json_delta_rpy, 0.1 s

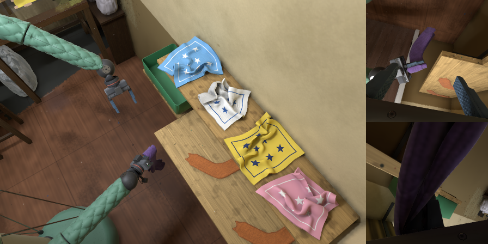R 726 63 786, 84 45 -31, -53 53 -66, 4. L 728 291 918, 0 -67 -74, 100 1 0, 90. Base. Camera 624 -423 2079, 23 37 -90, 83 -55 -2

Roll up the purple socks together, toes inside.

{"right": {"position": {"x": -0.4, "y": 0.0, "z": -0.8}, "rotation": {"roll": -4.2, "pitch": -2.3, "yaw": 1.7}, "grip": 0.02}}
